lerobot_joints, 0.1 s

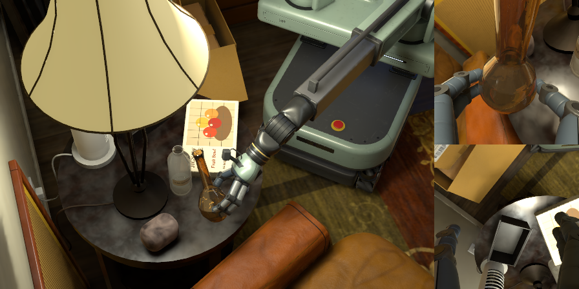R joints 27 115 172 -1 -115 -117, 521 -422 789, 0 0 -100, 0 100 0, 126, tips 0 -75 146, 12 74 147, -12 74 147. L joints -13 94 261 17 -42 37, 882 -82 696, 73 -36 -58, -65 -61 -44, 68, tips 0 46 146, 12 -39 147, -12 -40 147. Torso joints 270. Camera 1704 341 2279, -51 -26 -82, -44 90 -1
{"right_j1.pos": 26.8, "right_j2.pos": 115.1, "right_j3.pos": 172.3, "right_j4.pos": -0.7, "right_j5.pos": -115.1, "right_j6.pos": -117.2, "right_grip.pos": 100, "right_thumb_x.pos": 0.0, "right_thumb_y.pos": -74.9, "right_thumb_z.pos": 145.6, "right_index_x.pos": 11.5, "right_index_y.pos": 73.6, "right_index_z.pos": 146.7, "right_middle_x.pos": -11.5, "right_middle_y.pos": 73.6, "right_middle_z.pos": 146.7, "left_j1.pos": -13.2, "left_j2.pos": 94.2, "left_j3.pos": 260.7, "left_j4.pos": 16.7, "left_j5.pos": -41.8, "left_j6.pos": 37.5, "left_grip.pos": 54, "left_thumb_x.pos": 0.0, "left_thumb_y.pos": 45.8, "left_thumb_z.pos": 145.6, "left_index_x.pos": 11.5, "left_index_y.pos": -39.2, "left_index_z.pos": 146.7, "left_middle_x.pos": -11.5, "left_middle_y.pos": -40.3, "left_middle_z.pos": 146.8, "t1.pos": 270.4}

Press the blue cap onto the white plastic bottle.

{"right_j1.pos": 26.8, "right_j2.pos": 115.1, "right_j3.pos": 172.1, "right_j4.pos": -0.7, "right_j5.pos": -115.1, "right_j6.pos": -117.2, "right_grip.pos": 100, "right_thumb_x.pos": 0.0, "right_thumb_y.pos": -74.9, "right_thumb_z.pos": 145.6, "right_index_x.pos": 11.5, "right_index_y.pos": 73.6, "right_index_z.pos": 146.8, "right_middle_x.pos": -11.5, "right_middle_y.pos": 73.6, "right_middle_z.pos": 146.8, "left_j1.pos": -10.6, "left_j2.pos": 92.9, "left_j3.pos": 264.3, "left_j4.pos": 30.9, "left_j5.pos": -45.3, "left_j6.pos": 35.4, "left_grip.pos": 42, "left_thumb_x.pos": 0.0, "left_thumb_y.pos": 16.3, "left_thumb_z.pos": 140.4, "left_index_x.pos": 11.5, "left_index_y.pos": -17.7, "left_index_z.pos": 142.6, "left_middle_x.pos": -11.5, "left_middle_y.pos": -19.0, "left_middle_z.pos": 143.5, "t1.pos": 270.6}
